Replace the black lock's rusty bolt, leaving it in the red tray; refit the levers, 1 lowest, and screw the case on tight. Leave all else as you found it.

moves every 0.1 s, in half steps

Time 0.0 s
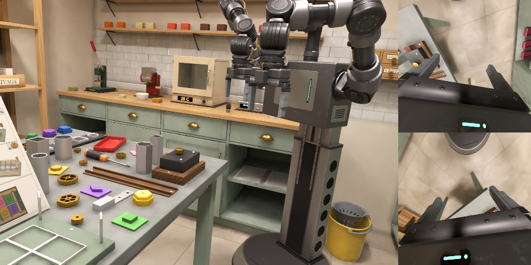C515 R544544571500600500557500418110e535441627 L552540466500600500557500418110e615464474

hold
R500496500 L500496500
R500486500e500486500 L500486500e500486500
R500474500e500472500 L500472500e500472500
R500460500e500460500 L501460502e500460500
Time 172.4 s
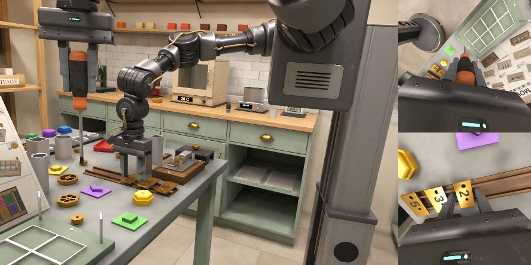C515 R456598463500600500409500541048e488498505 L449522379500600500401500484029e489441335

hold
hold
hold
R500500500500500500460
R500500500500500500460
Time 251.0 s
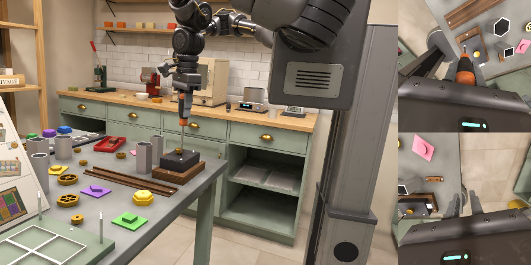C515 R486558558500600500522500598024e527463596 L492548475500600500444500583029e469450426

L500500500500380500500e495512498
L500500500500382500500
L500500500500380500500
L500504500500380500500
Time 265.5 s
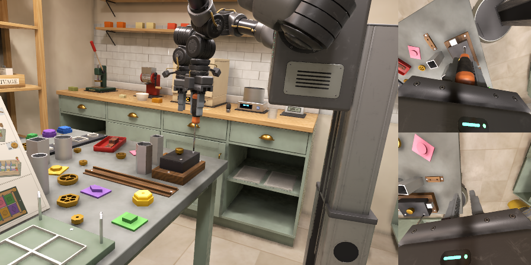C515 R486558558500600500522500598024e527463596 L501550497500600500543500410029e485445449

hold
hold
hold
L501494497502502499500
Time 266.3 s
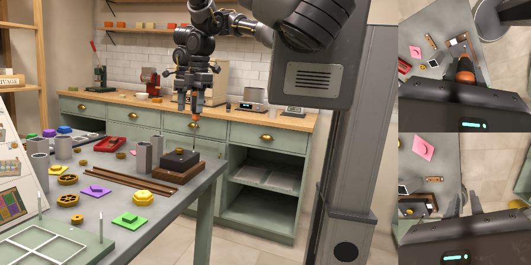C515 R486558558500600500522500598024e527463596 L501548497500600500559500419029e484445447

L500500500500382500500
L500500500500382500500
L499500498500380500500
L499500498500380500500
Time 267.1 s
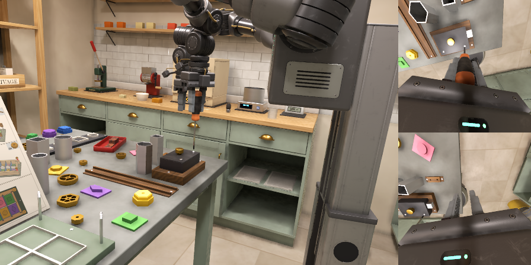C515 R486558558500600500522500598024e527463596 L501548497500600500572500570029e478455445

L501500497500382500500e497504499
L501500497500380500500
L501500497498380501500e501500502
L502498499500382500500e502494499
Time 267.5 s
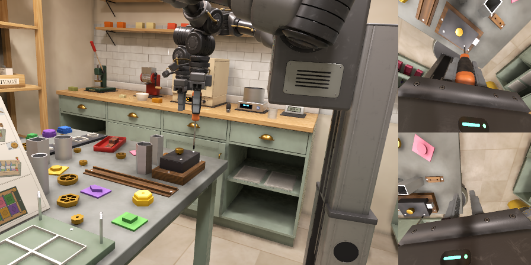C515 R486558558500600500522500598024e526463596 L501548496500600500494500600029e477457445

L500498500500382500500
L500500500500382500500e503496501
L500500500500380500500e503496503
L502500499500380500500e501502502
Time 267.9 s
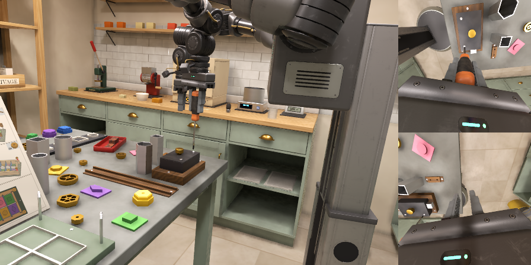C515 R486558558500600500522500598024e527463596 L501548497500600500421500561029e477456445

L502500499500382500500e500500500
L502504499500380500500e502504504
L500510500500386500500
L500516500500428500500
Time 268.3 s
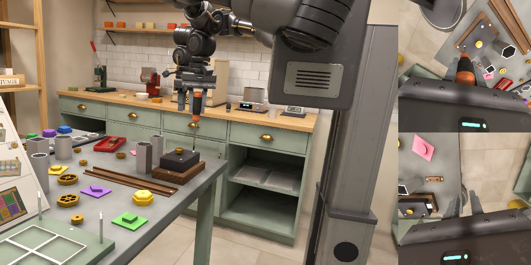C515 R486558558500600500522500598024e526463596 L502549497500600500402500482029e477458445

L500516500500478500500
L502512499500542500500
L501506497500592500500e508482503
L501508497500618500500
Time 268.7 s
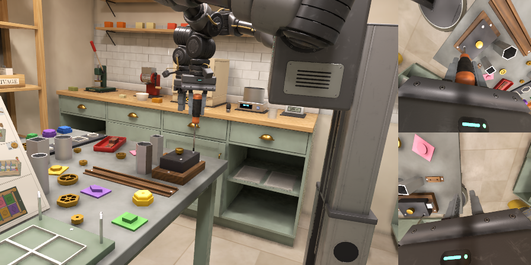C515 R486558558500600500522500598024e526463596 L501550497499600500400499501029e477458446

L499508498499622498500
L500508500497622499500
L500508500499622498500
L499508498500622500500
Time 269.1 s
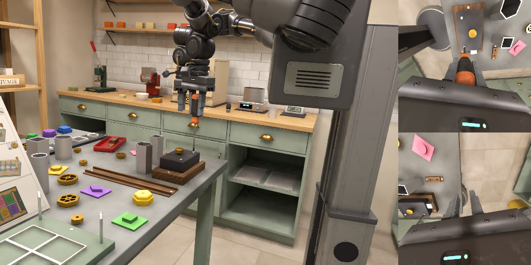C515 R486559558500600500522500598024e526463596 L501551497500600500434500575029e479454446

L499508498500624500500
L500508500500624500500
L500508500500622500500
L500508500500622500500e519476509
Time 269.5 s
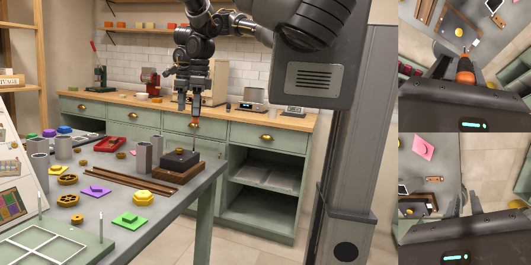C515 R486558558500600500522500598024e526463596 L501551497500600500515500599029e481450447

L500508500500622500500
L500508500501622502500e509492507
L500508500501622502500e505500507
L500508500500622500500e502502504
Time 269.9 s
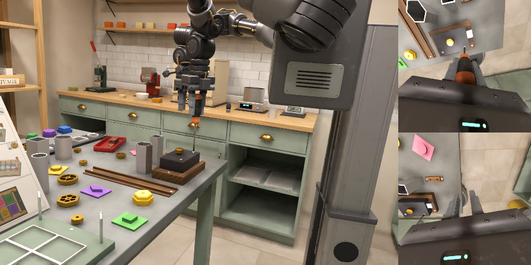C515 R487558558500600500522500598024e527463596 L501551497500600500584500554029e484446448

L500508500500622500500e499504503
L500508500502622499500e498506501
L500508500502622499500e498506501
L500508500502622499500e501504502
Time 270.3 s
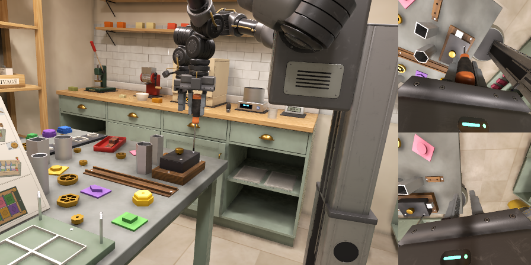C515 R486558558500600500522500598024e526463596 L501551497500600500596500472029e484446448

L500508500500622500500e499504503
L500508500500622500500e496508502
L500508500500616500500
L500508500501574497500
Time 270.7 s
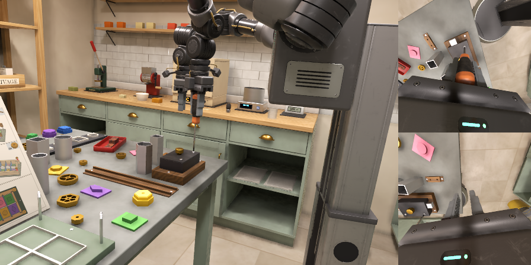C515 R486558558500600500522500598024e526463596 L501551497500600499543500410029e484445449

L500508500502532499500
hold
hold
hold
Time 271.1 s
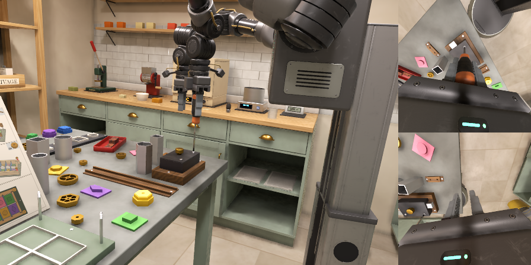C515 R486558558500600500522500598024e526463596 L501551497500600500531500405029e485445449

L500494500
L500484500500494500500
L500482500499454498500
L500490500499410498500
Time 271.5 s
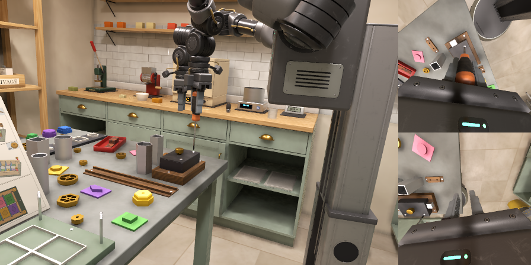C515 R486558559500600500522500598024e526463596 L501548497500600500551499414029e484444448

L500498500500386500500
L499500498501382502500
L499500498500382500500
L499500498500382500500
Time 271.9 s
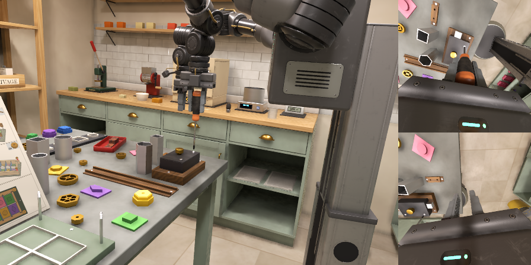C515 R486558558500600500522500598024e527463596 L501548497501600500598500481029e480450446

L500500500498380501500
L500500500498380501500e491522499
L500500500500382500500
L499500498500382500500
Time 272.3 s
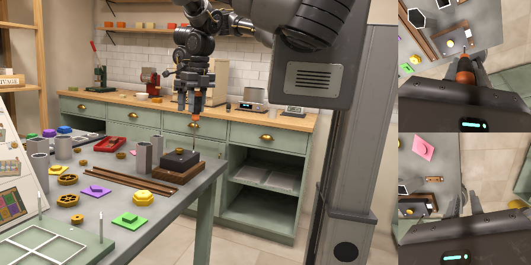C515 R486558558500600500522500598024e527463596 L501548497500600500579500562029e478455445

L501500497500382500500e492518497
L499500498500380500500e503498503
L502498499500380500500
L502498499500382500500e500500500
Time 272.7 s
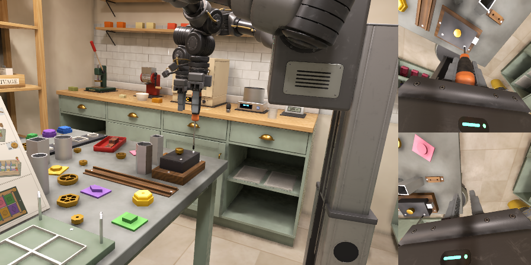C515 R486558558500600500522500598024e527463596 L501548497500600500505500600029e477457445

L502500499500382500500e503496503
L500500500498382501500
L502500499500380500500e503496503
L502500499500380500500
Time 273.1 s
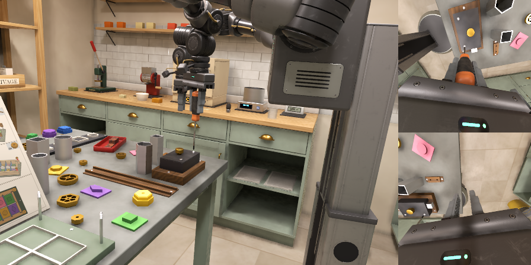C515 R486559558500600500522500598024e527463596 L501548497499600500428499570029e477457445

L501498497500380500500e500500500
L502500499500380500500e500498500
L500504500500380500500
L500510500500388500500e494522500
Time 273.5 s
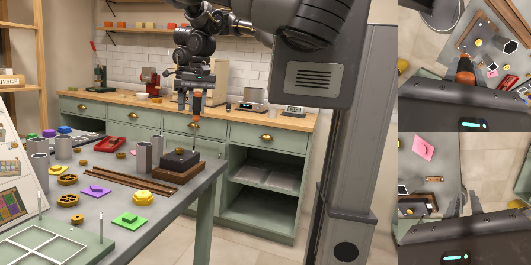C515 R486558558500600500522500598024e526463596 L502549497500600500400500491029e477458445

L500516500500428500500e494522500
L500518500500480500500
L502512499500542500500
L501508497500590500500
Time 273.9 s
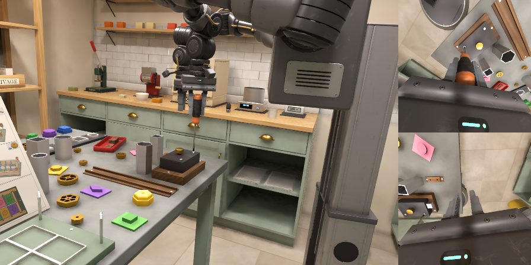C515 R486558558500600500522500598024e526463596 L501551497499600500400499491029e476460446

L499508498500616500500e507482501
L499508498499622498500e504488500
L500508500499622498500e505490502
L500508500500622500500e509486505
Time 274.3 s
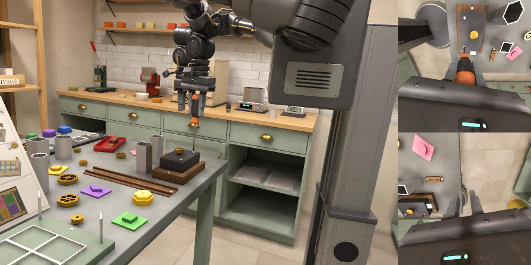C515 R486558558500600500522500598024e526463596 L501551497500600500427500568029e478456446

L500508500500622500500e514476507
L500508500500622500500
L500508500500622500500
L500508500500624500500
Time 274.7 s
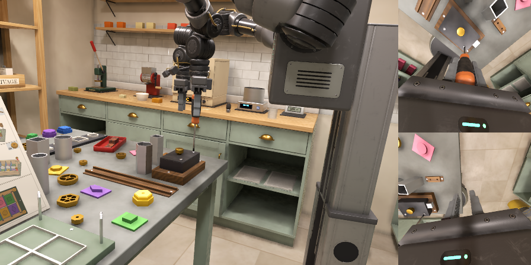C515 R486558558500600500522500598024e526463596 L501551497500600500503500600029e480451447

L500508500500624500500
L500508500500622500500e519476509
L500508500500622500500e514484507
L500508500500622500500e504498505
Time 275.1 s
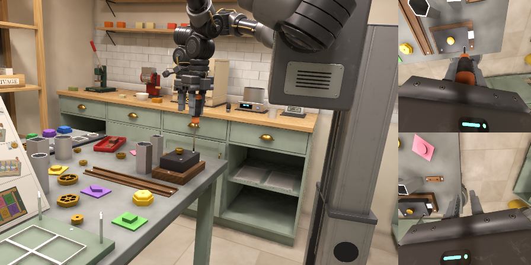C515 R486558558500600500522500598024e526463596 L501551497500600500578500563029e483446448

L500508500500624500500e499506503
L500508500502622499500e498506501
L500508500502622499500e503500503
L500508500502622499500e499506503
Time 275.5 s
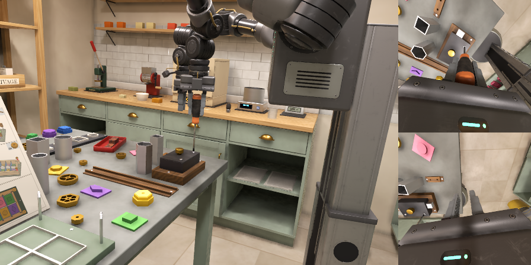C515 R486558558500600500522500598024e527463596 L501551497500600500598500481029e484446448

L500508500500622500500e499504503
L500508500500620500500e502502504
L500508500500620500500e496508500
L500508500502614499500e498506501
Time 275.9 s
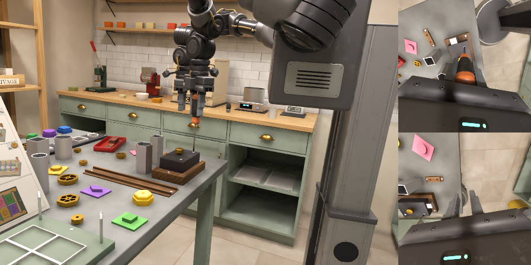C515 R486558558500600500522500598024e526463596 L502551497500600499551500414029e484446449

L500508500502576499500
L500508500502532499500
hold
hold
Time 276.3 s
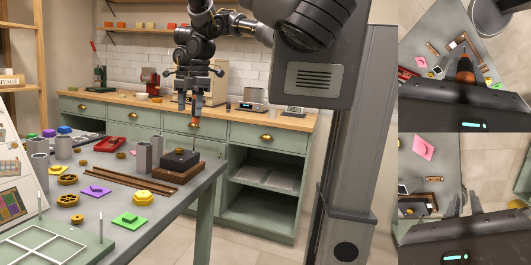C515 R486558558500600500522500598024e526463596 L501551497500600500531500405029e484445449

L500496500
L500484500500494500500
L500482500500454500500
L500490500500410500500
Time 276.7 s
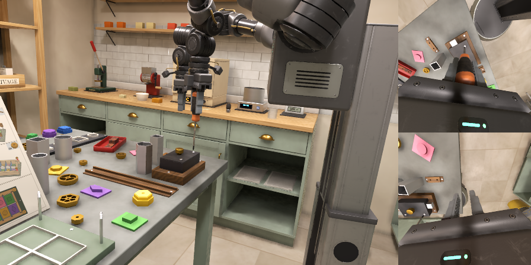C515 R486558559500600500522500598024e527463596 L501548497500600500551500414029e484444448

L502498499500386500500
L499500498500382500500
L497500499500382500500
L500500500500382500500
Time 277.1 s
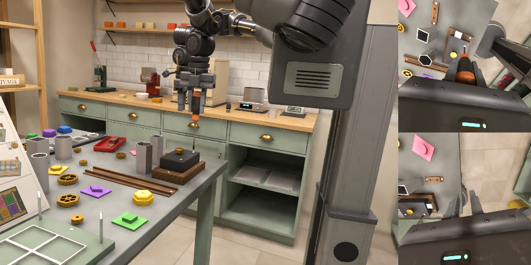C515 R486558558500600500522500598024e527463596 L501548497500600500598500480029e480450446

L500500500500382500500
L500500500500380500500e490522498
L502500499500380500500
L499500498500380500500
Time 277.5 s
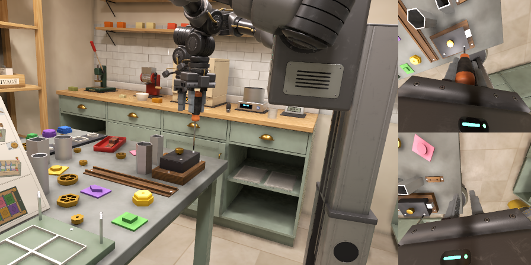C515 R486558558500600500522500598024e527463596 L501549497500600500579500562029e478455445

L499500498500380500500e495512498
L499500498498382501500e501498502
L502498499498382501500
L502498499500380500500e503494501
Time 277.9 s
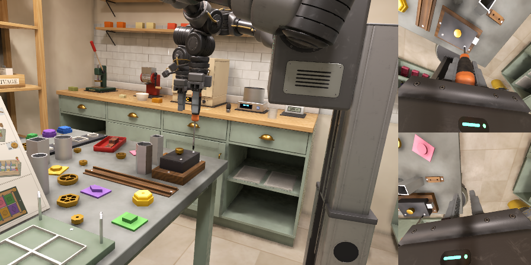C515 R486558558500600500522500598024e526463596 L501548497500600500506500600029e477457445

L502500499500380500500
L501500497500380500500e500500500
L502500499500382500500e503494501
L499498498500380500500
